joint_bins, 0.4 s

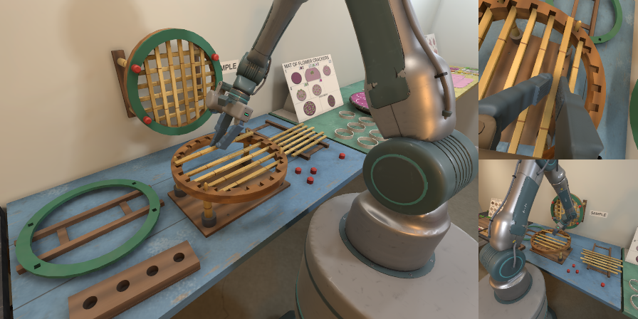R joints 0 28 114 45 50 49, 509 132 144, -4 54 -84, 99 12 3, 12. Torso joints 160. Base. Camera -92 427 516, 71 -45 -54, -53 -85 0

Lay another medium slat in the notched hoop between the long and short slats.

129 132 130 134 124 120 0 128 128 128 128
